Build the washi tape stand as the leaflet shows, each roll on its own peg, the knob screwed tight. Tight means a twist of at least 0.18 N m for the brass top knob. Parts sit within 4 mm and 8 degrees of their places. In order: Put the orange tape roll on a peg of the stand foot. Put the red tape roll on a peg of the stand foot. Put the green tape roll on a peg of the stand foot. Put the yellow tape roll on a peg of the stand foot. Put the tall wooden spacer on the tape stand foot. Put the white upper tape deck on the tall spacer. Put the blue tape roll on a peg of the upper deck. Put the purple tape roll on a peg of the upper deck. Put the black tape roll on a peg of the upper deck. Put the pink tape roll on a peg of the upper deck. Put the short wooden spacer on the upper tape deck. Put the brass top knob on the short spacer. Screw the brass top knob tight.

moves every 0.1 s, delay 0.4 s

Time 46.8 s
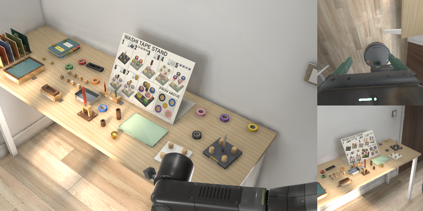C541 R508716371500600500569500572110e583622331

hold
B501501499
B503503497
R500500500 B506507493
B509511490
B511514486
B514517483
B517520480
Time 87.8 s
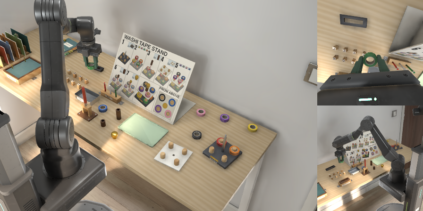C541 R420755614500600501594501466040e404644541

R548494457500504499500
R548495457499504499500
R548495457499504500500
R548494458500504500500
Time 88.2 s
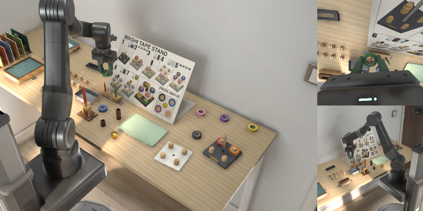C541 R440753596499600501592501461040e413637530

R548494457500504499500
R548495457500504499500
R548495458499504499500
R548494458499503499500
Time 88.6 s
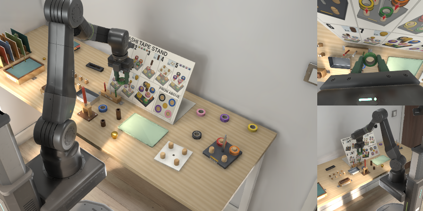C541 R461751577499600500590501456040e421632520

R548494458500503500500
R548495458500504500500
R549495458499504499500
R548495458499504499500
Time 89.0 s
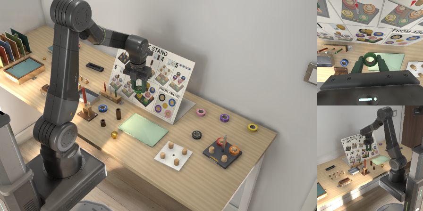C541 R481749559500600500587500450040e429630511

R548495458500504499500
R548495458500504500500
R548495458499504500500
R548494458499504499500
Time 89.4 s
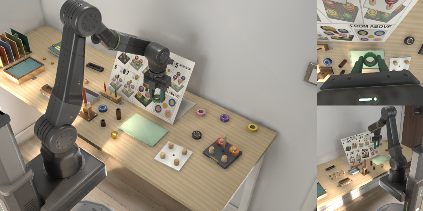C541 R502747541500600500584501446040e438631505

R548495458500503499500
R548495458500503499500
R547495458499504500500
R547495459499504500500
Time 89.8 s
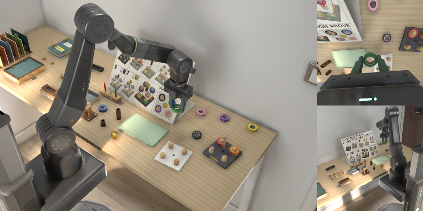C541 R523745522499600501581501441040e449633500

R547497459500504499500
R545501459500504499500
R541512463500504499500
R534525469500503499500
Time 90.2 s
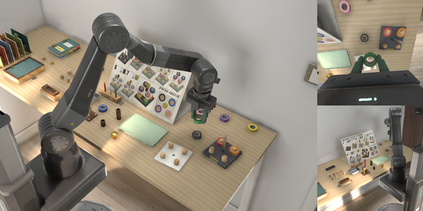C541 R543743504499600500577501437040e461639495

R523537478
R513543487499501499500
R505541495
R501534499500500500500
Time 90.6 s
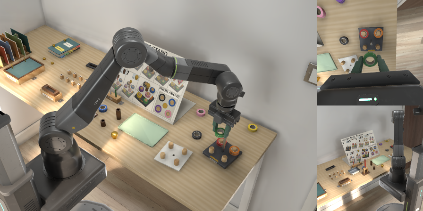C541 R563747487500600501574501432040e476648489

R499519500
R499506500
hold
hold
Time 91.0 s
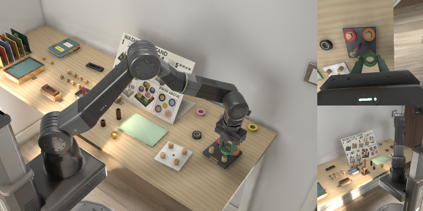C541 R568764482500600500573500431040e487658487

hold
hold
R498499501
R497499501
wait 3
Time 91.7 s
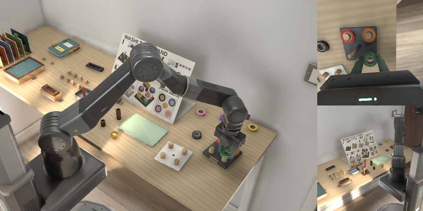C541 R568768482500600500573500432040e489661487

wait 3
R499504501
R500510501
R500514501
R499514500
R498515500
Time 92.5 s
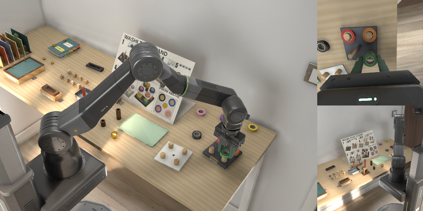C541 R568768483500600500573500432040e489660487

R499514500500500499500
R499508500
hold
hold
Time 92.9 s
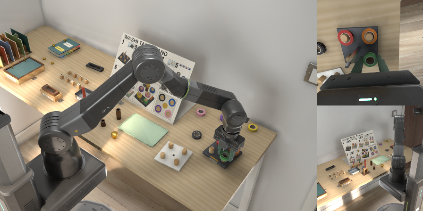C541 R568773483500600500573501432040e491663488

R498500500500500500512
hold
hold
hold
R499492499
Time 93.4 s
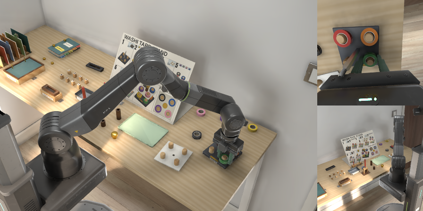C541 R568777483500600500573500432040e492665488

R499480499
R499467500
R499458501
R501454503
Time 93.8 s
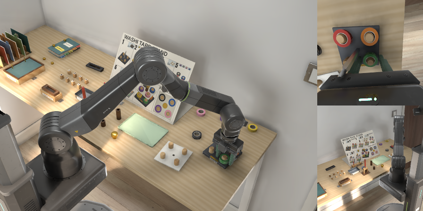C541 R568778483500600500573500432052e492665488

R505454508
R513463518
R522478530
R528496538500500500503
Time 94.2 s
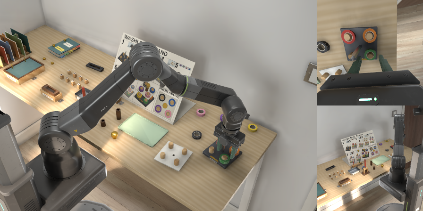C541 R568765483500600500573500432052e488659487

R529510540
R525516534500500500500
R518514525
R510508515
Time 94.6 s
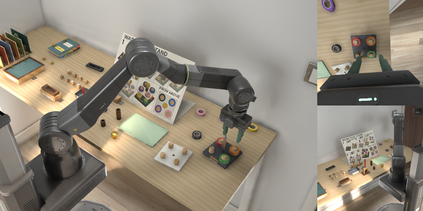C541 R574750490500600500573500432052e487659490

R503502506
hold
hold
hold
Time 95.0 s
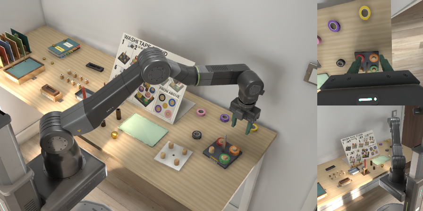C541 R585756505500600500573500432055e496673498

hold
B499498500
B497490500
B493479500
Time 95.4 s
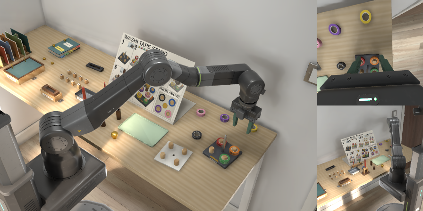C541 R586756507500600500573500432055e496675499

B489468499
B486459499
B483451499
B481445500
B479440499
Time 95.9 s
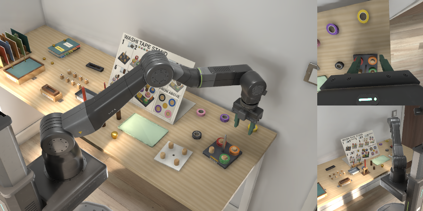C541 R588756503500600500573500432055e499675495

B479438499
B479437499
B479438499
B480441499
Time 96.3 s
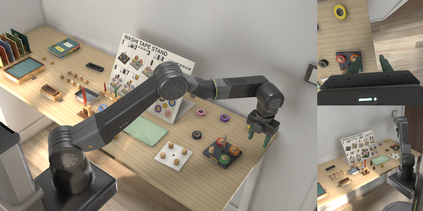C541 R600756485500600500573500431055e511675477

B482447499
B484454500
B487462500
B490472500
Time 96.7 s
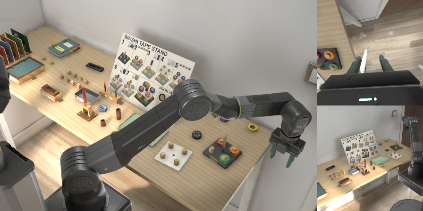C541 R617756460500600500573500431055e526675453

B494483499
B497493500
hold
hold
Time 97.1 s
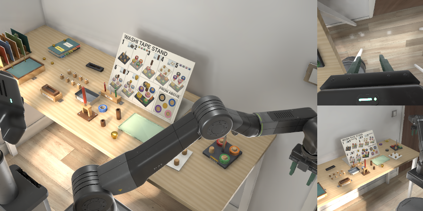C541 R628756442500600500573500431055e538674435

hold
hold
hold
hold
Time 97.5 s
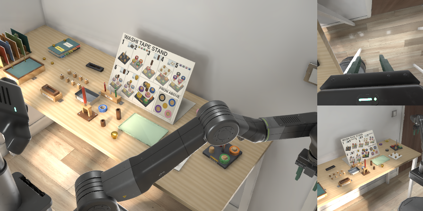C541 R631756438500600500573500431055e541674431

R495499513
R491500528501501499500
R487501544502501498500
R484501553503501497500
